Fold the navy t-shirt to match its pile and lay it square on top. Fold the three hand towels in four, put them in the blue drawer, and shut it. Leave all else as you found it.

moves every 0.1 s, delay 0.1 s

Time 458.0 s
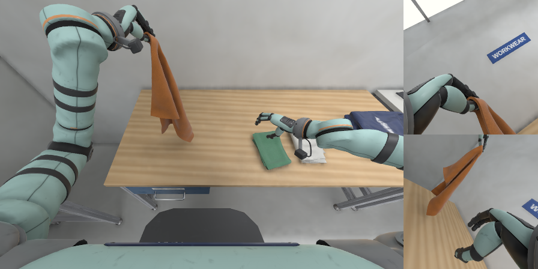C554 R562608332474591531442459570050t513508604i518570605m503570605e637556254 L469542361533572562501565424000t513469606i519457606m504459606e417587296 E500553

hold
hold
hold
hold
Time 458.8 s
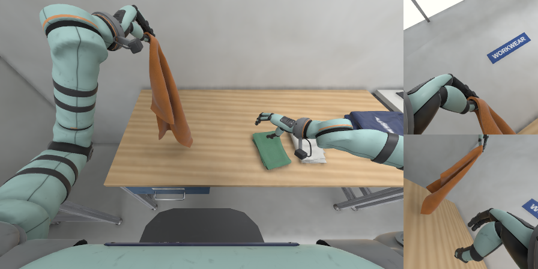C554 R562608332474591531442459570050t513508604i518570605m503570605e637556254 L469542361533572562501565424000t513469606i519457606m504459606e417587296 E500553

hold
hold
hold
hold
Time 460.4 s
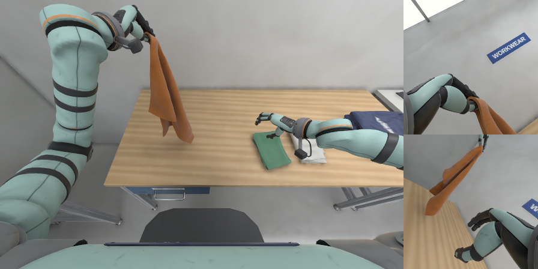C554 R562608332474591531442459570050t513508604i518570605m503570605e637556254 L469542361533572562501565424000t513469606i519457606m504459606e417587296 E500553

hold
hold
hold
hold
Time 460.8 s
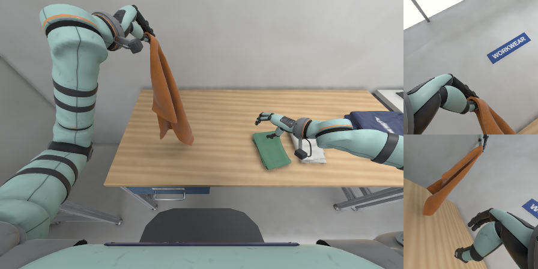C554 R562608332474591531442459570050t513508604i518570605m503570605e637556254 L469542361533572562501565424000t513469606i519457606m504459606e417587296 E500553

hold
hold
hold
hold
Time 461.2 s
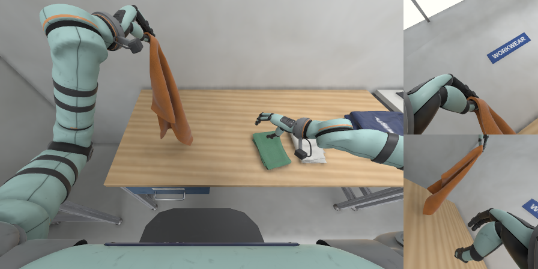C554 R562608332474591531442459570050t513508604i518570605m503570605e637556254 L469542361533572562501565424000t513469606i519457606m504459606e417587296 E500553

hold
hold
hold
hold
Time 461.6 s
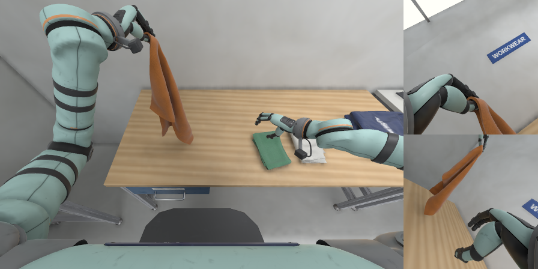C554 R562608332474591531442459570050t513508604i518570605m503570605e637556254 L469542361533572562501565424000t513469606i519457606m504459606e417587296 E500553

hold
hold
hold
hold
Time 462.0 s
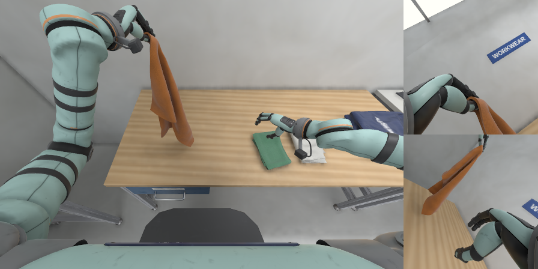C554 R562608332474591531442459570050t513508604i518570605m503570605e637556254 L469542361533572562501565424000t513469606i519457606m504459606e417587296 E500553

hold
hold
hold
hold
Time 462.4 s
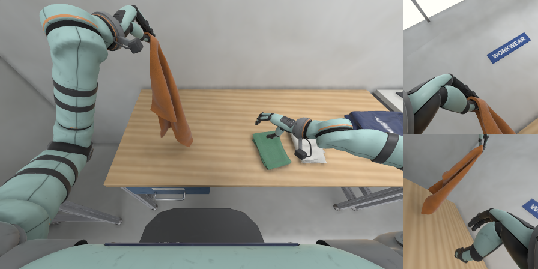C554 R562608332474591531442459570050t513508604i518570605m503570605e637556254 L469542361533572562501565424000t513469606i519457606m504459606e417587296 E500553

hold
hold
hold
hold
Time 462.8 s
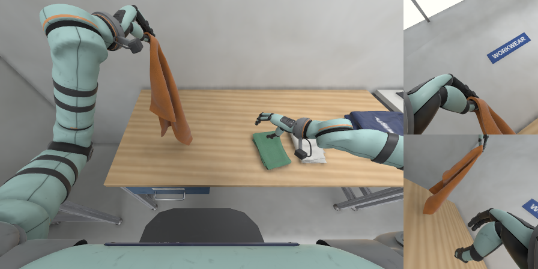C554 R562608332474591531442459570050t513508604i518570605m503570605e637556254 L469542361533572562501565424000t513469606i519457606m504459606e417587296 E500553

hold
hold
hold
hold
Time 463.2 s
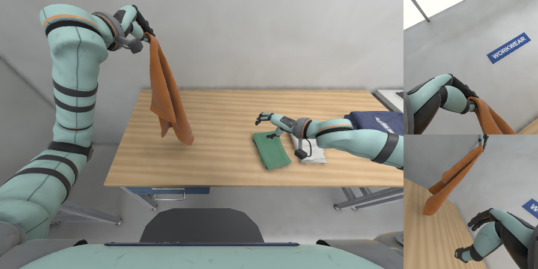C554 R562608332474591531442459570050t513508604i518570605m503570605e637556254 L469542361533572562501565424000t513469606i519457606m504459606e417587296 E500553

hold
hold
hold
hold
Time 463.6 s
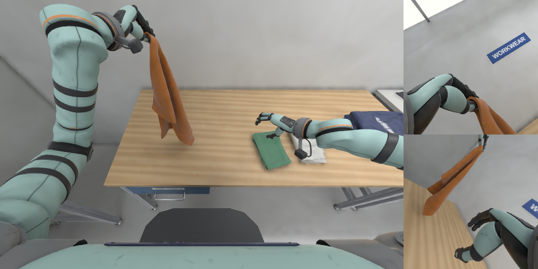C554 R562608332474591531442459570050t513508604i518570605m503570605e637556254 L469542361533572562501565424000t513469606i519457606m504459606e417587296 E500553

hold
hold
hold
hold
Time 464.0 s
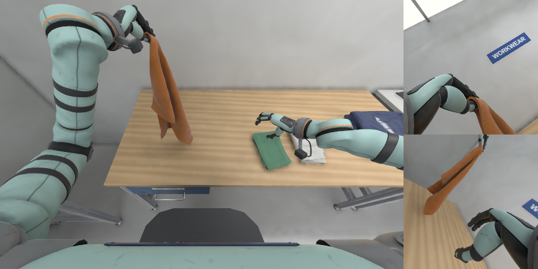C554 R562608332474591531442459570050t513508604i518570605m503570605e637556254 L469542361533572562501565424000t513469606i519457606m504459606e417587296 E500553

hold
hold
hold
hold
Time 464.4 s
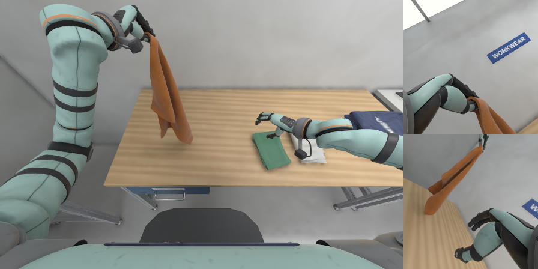C554 R562608332474591531442459570050t513508604i518570605m503570605e637556254 L469542361533572562501565424000t513469606i519457606m504459606e417587296 E500553

hold
hold
hold
hold
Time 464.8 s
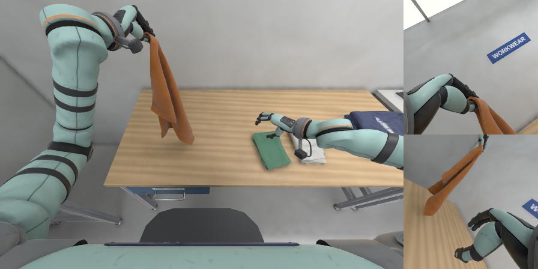C554 R562608332474591531442459570050t513508604i518570605m503570605e637556254 L469542361533572562501565424000t513469606i519457606m504459606e417587296 E500553

hold
hold
hold
hold
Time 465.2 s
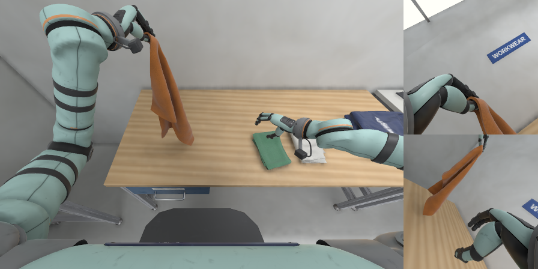C554 R562608332474591531442459570050t513508604i518570605m503570605e637556254 L469542361533572562501565424000t513469606i519457606m504459606e417587296 E500553

hold
hold
hold
hold
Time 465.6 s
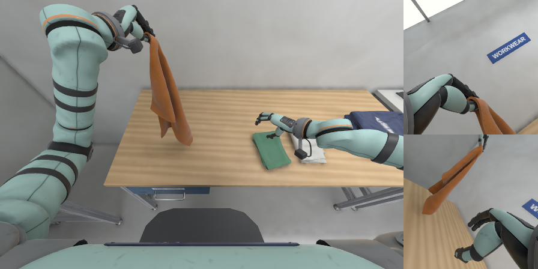C554 R562608332474591531442459570050t513508604i518570605m503570605e637556254 L469542361533572562501565424000t513469606i519457606m504459606e417587296 E500553

hold
hold
L499498499499501502500
L499498499498502505500
L498498498496503509500
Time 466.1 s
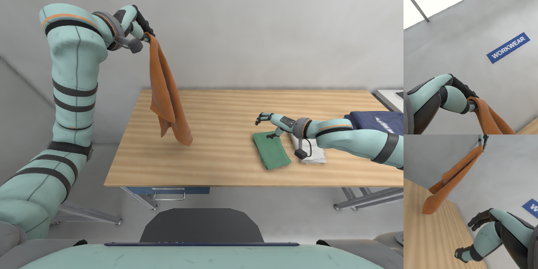C554 R562608332474591531442459570050t513508604i518570605m503570605e637556254 L469542361532572561500565424000t513469606i519457606m504459606e417586296 E500553

L498498498495503511500
L498498498495504511500
L499498498494504511500
L499498498494504512500
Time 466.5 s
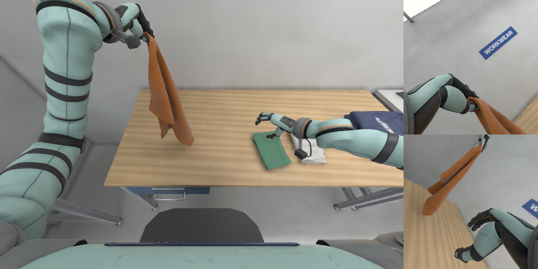C554 R562608332474591531442459570050t513508604i518570605m503570605e637556254 L468543361523581555486558420000t513469606i519457606m504459606e415580299 E500553

L499498499495504512500
L499499499495504511500
L499499498494504511500
L499499498494504512500
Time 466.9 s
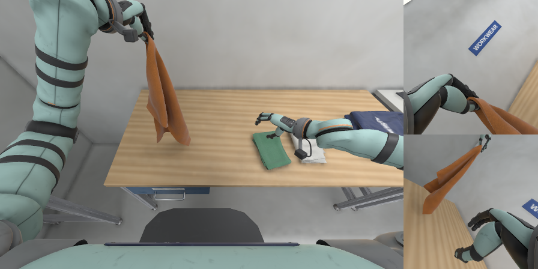C554 R562608332474591531442459570050t513508604i518570605m503570605e637556254 L468543361511588546472547417000t513469606i519458606m504459606e414572301 E500553

L500499498495504512500
L500499499495504511500
L500500499495504511500
L500500499495503512500
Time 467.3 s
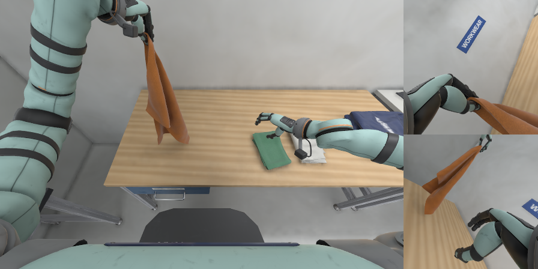C554 R562608332474591531442459570050t513508604i518570605m503570605e637556254 L468544360497592538460534415000t513469606i519458606m504459606e414564303 E500553

L500499499496501512500
L501500499497500513500e507489505
L501501498498499513500
L501501498499498513500
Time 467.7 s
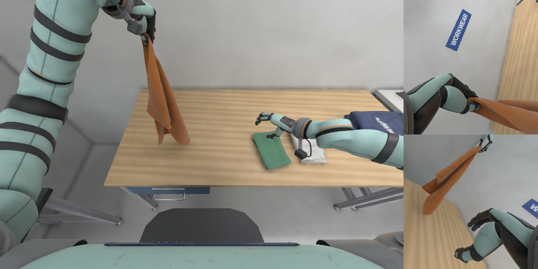C554 R562608332474591531442459570050t513508604i518570605m503570605e637556254 L468544360480592533452520414000t513469606i519458606m504459606e416558305 E500553

L501500499499498513500
L501501499499498513500
L501502499499498513500
L501503498498498513500
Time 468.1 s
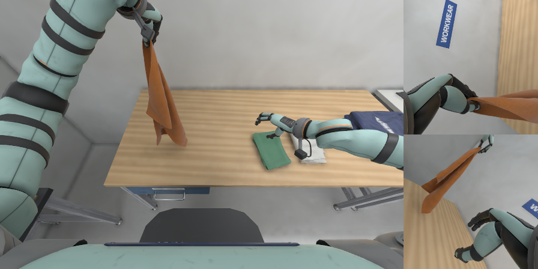C554 R562608332474591531442459570050t513508604i518570605m503570605e637556254 L468545361461587530452509413000t513469606i519458606m504459606e418552307 E500553

L501503498498498513500
L501503499499498513500
L500504499499498512500e503486501
L500507498500499508500e500492500
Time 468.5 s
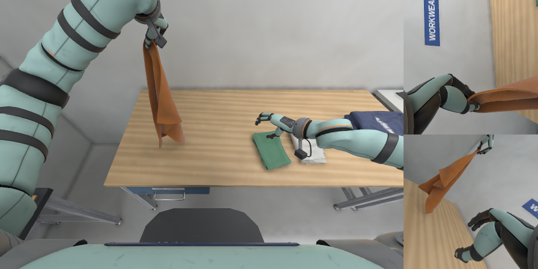C554 R562608332474591531442459570050t513508604i518570605m503570605e637556254 L468547361443578526454497411000t513469606i519458606m504459606e421547308 E500553

L499510498501500504500
L499511498501500502500
L499511498501500501500
L499512498501500501500
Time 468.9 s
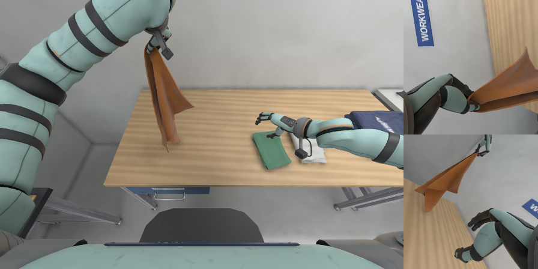C554 R562608332474591531442459570050t513508604i518570605m503570605e637556253 L468551360436572526456493411000t513469606i519458606m504459606e421546308 E500553

L499511498
L499508498500500501500
L499506499500500501500
hold
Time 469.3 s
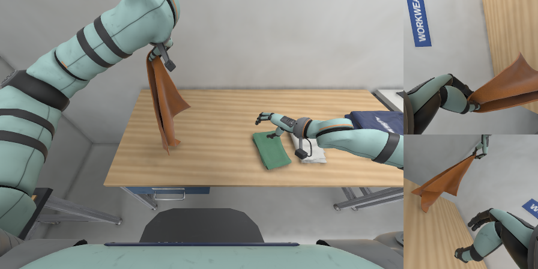C554 R562608332474591531442459570050t513508604i518570605m503570605e637556253 L468556360435571527456493410000t513469606i519458606m504459606e421549308 E500553

hold
hold
hold
hold
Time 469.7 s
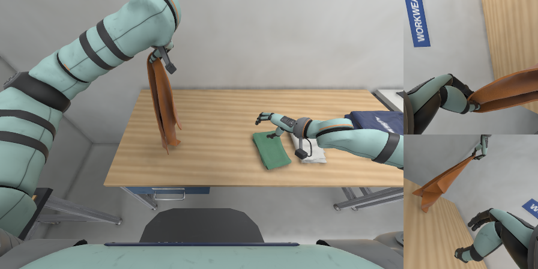C554 R562608332474591531442459570050t513508604i518570605m503570605e637556253 L468557360435571527456493410000t513469606i519458605m504459606e421550308 E500553

hold
hold
hold
hold
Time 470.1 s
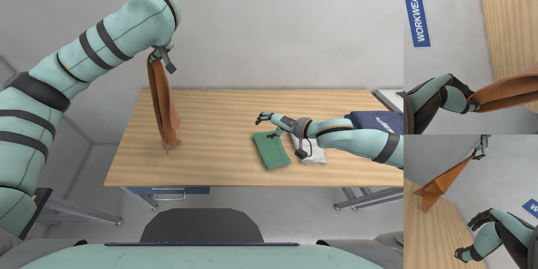C554 R562608332474591531442459570050t513508604i518570605m503570605e637556253 L468557360435571527456493410000t513469606i519458605m504459606e421550308 E500553

hold
hold
hold
hold
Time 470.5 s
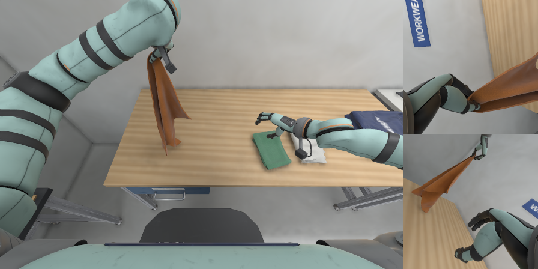C554 R562608332474591531442459570050t513508604i518570605m503570605e637556253 L468557360435571527456493410000t513469606i519458605m504459606e421550308 E500553

L499499498
hold
hold
hold
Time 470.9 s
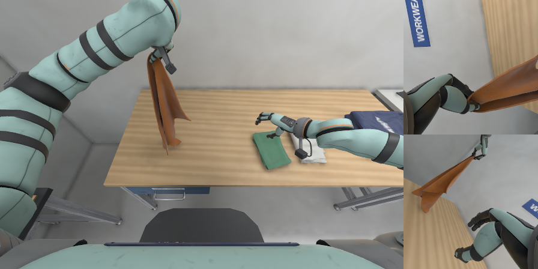C554 R562608332474591531442459570050t513508604i518570605m503570605e637556253 L468557360435571527456493410000t513469606i519458606m504459606e421550308 E500553

hold
hold
hold
hold
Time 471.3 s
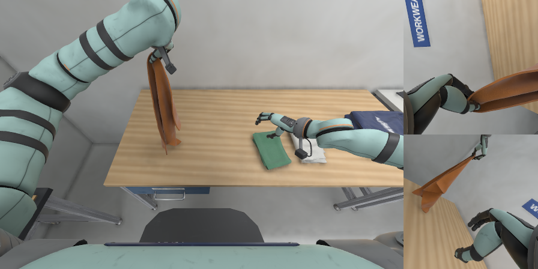C554 R562608332474591531442459570050t513508604i518570605m503570605e637556253 L468557360435571527456493410000t513469606i519458605m504459606e421550308 E500553

hold
hold
hold
hold
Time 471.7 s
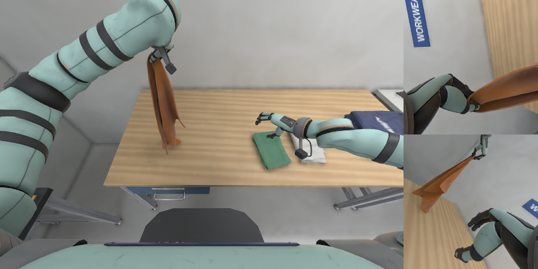C554 R562608332474591531442459570050t513508604i518570605m503570605e637556253 L468557360435571527456493410000t513469606i519458605m504459606e421550308 E500553

hold
hold
hold
hold
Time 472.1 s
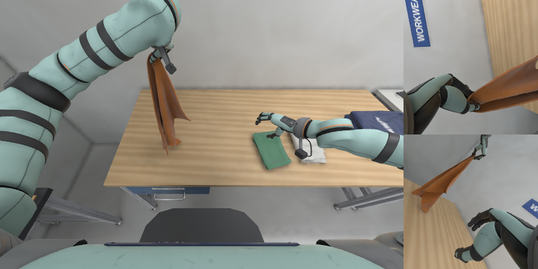C554 R562608332474591531442459570050t513508604i518570605m503570605e637556253 L468557360435571527456493410000t513469606i519458605m504459606e421550308 E500553

hold
hold
hold
hold
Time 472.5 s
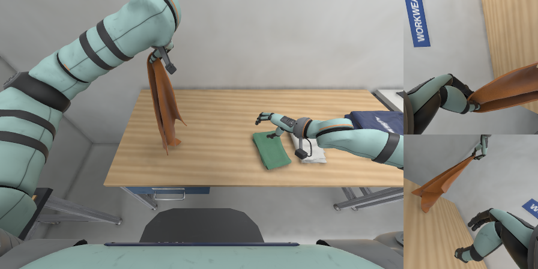C554 R562608332474591531442459570050t513508604i518570605m503570605e637556253 L468557360435571527456493410000t513469606i519458605m504459606e421550308 E500553

hold
hold
hold
hold
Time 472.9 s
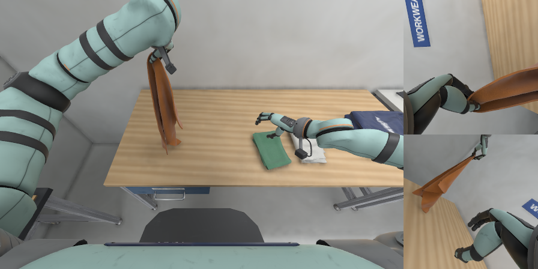C554 R562608332474591531442459570050t513508604i518570605m503570605e637556253 L468557360435571527456493410000t513469606i519458605m504459606e421550308 E500553

hold
hold
hold
hold
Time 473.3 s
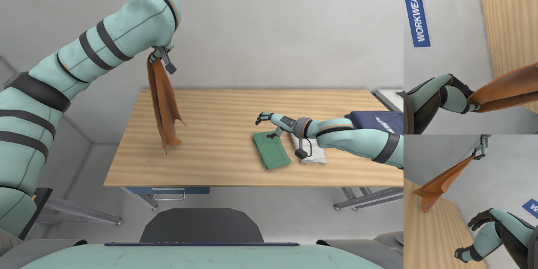C554 R562608332474591531442459570050t513508604i518570605m503570605e637556253 L468557360435571527456493410000t513469606i519458605m504459606e421550308 E500553

hold
hold
hold
hold
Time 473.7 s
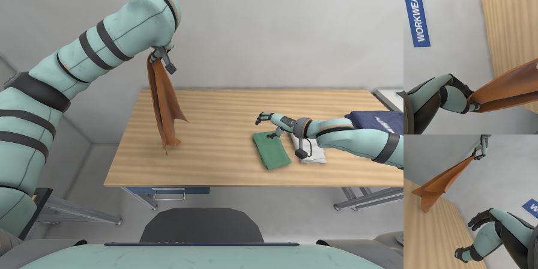C554 R562608332474591531442459570050t513508604i518570605m503570605e637556253 L468557360435571527456493410000t513469606i519458605m504459606e421550308 E500553

hold
hold
hold
hold
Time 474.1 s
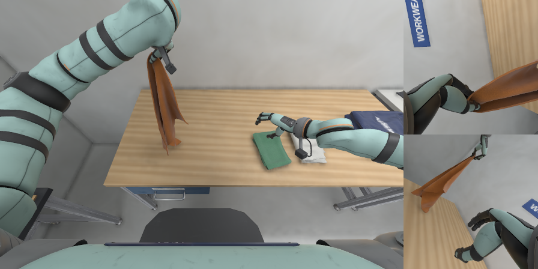C554 R562608332474591531442459570050t513508604i518570605m503570605e637556253 L468557360435571527456493410000t513469606i519458605m504459606e421550308 E500553

hold
hold
hold
hold
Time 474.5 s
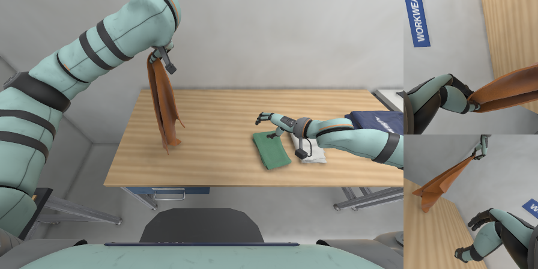C554 R562608332474591531442459570050t513508604i518570605m503570605e637556253 L468557360435571527456493410000t513469606i519458605m504459606e421550308 E500553

hold
hold
hold
hold
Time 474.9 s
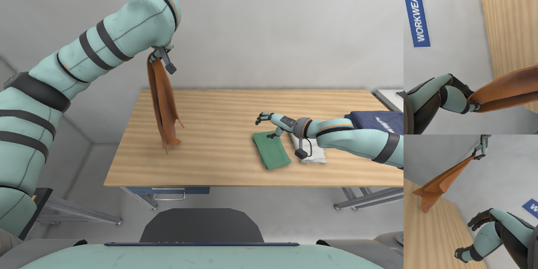C554 R562608332474591531442459570050t513508604i518570605m503570605e637556253 L468557360435571527456493410000t513469606i519458605m504459606e421550308 E500553

hold
hold
hold
hold
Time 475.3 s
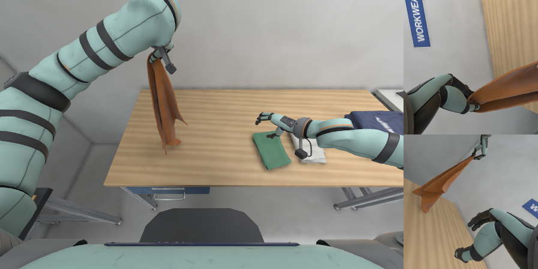C554 R562608332474591531442459570050t513508604i518570605m503570605e637556253 L468557360435571527456493410000t513469606i519458606m504459606e421550308 E500553

hold
hold
hold
hold
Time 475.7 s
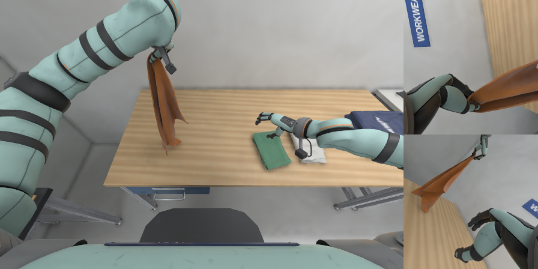C554 R562608332474591531442459570050t513508604i518570605m503570605e637556253 L468557360435571527456493410000t513469606i519458605m504459606e421550308 E500553

hold
hold
hold
hold
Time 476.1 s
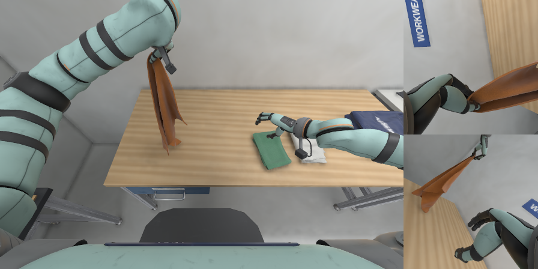C554 R562608332474591531442459570050t513508604i518570605m503570605e637556253 L468557360435571527456493410000t513469606i519458605m504459606e421550308 E500553

hold
hold
hold
hold
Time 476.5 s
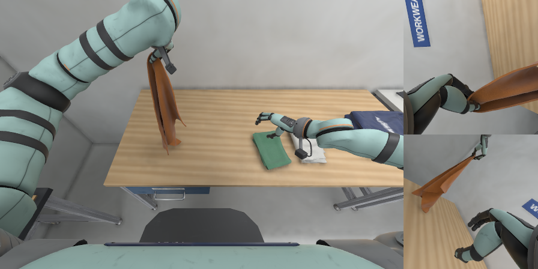C554 R562608332474591531442459570050t513508604i518570605m503570605e637556253 L468557360435571527456493410000t513469606i519458606m504459606e421550308 E500553

hold
hold
hold
hold
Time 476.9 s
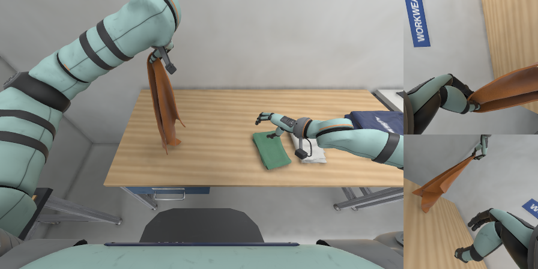C554 R562608332474591531442459570050t513508604i518570605m503570605e637556253 L468557360435571527456493410000t513469606i519458606m504459606e421550308 E500553

hold
hold
hold
hold
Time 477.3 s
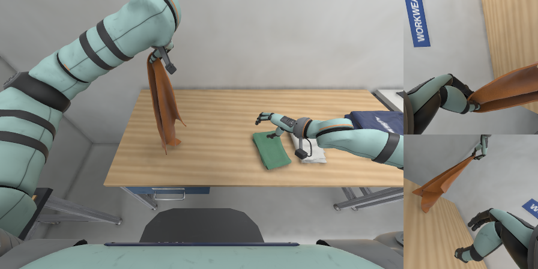C554 R562608332474591531442459570050t513508604i518570605m503570605e637556253 L468557360435571527456493410000t513469606i519458605m504459606e421550308 E500553

hold
hold
hold
hold
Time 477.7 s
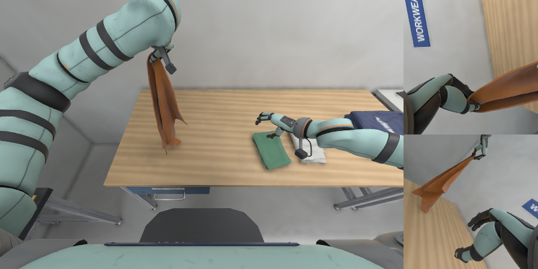C554 R562608332474591531442459570050t513508604i518570605m503570605e637556253 L468557360435571527456493410000t513469606i519458605m504459606e421550308 E500553

hold
hold
hold
hold
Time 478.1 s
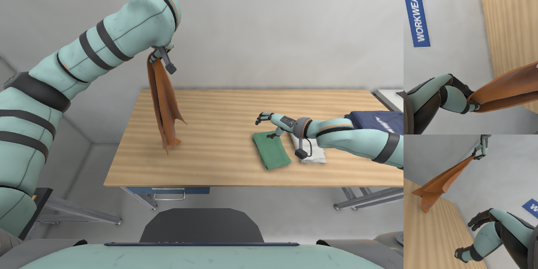C554 R562608332474591531442459570050t513508604i518570605m503570605e637556253 L468557360435571527456493410000t513469606i519458605m504459606e421550308 E500553

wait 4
R495498499499502503500i500501500
R491499499498505506500t500498500i500503500m500503500
R486499498497507510500
R481499498497509513500
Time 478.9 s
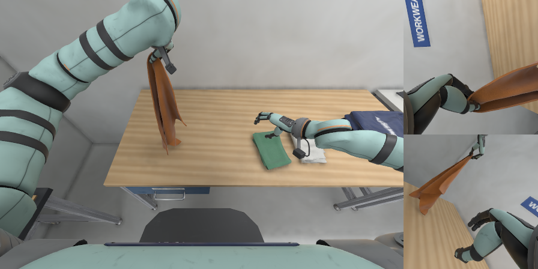C554 R560608332471591531446458573051t513507604i518571605m503571605e637559253 L468557360435571527456493410000t513469606i519458605m504459606e421550308 E500553

R479499499497510514500
R478499500497510514500
R477500500497510514500
R476500500496511514500
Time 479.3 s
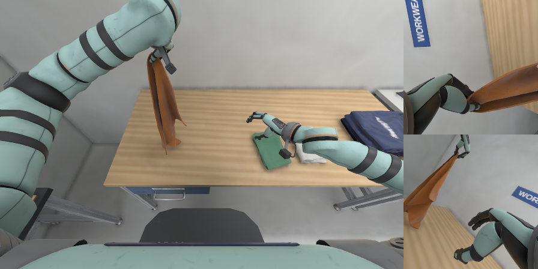C554 R551608332457585531466453582054t513506604i518573605m503573605e633577251 L468557360435571527456493410000t513469606i519458605m504459606e421550308 E500553

R474499500496510514500
R473499500497510514500
R473499500497510514500
R473499500497510514500
